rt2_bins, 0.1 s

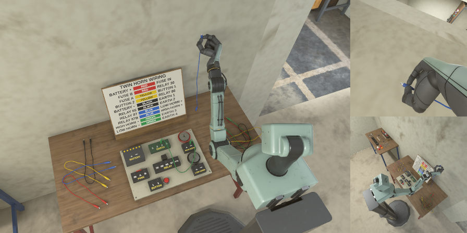R 797 -75 622, 87 43 26, 44 -90 0, 0, tips 23 42 129, 25 65 131, 9 54 75, -14 52 67. Base. Camera -202 447 1574, 52 -21 -83, -34 -94 3

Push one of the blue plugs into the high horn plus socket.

0 128 128 128 128 128 128 255 128 128 128 128 128 128 128 128 128 128 128 128 128 128 128
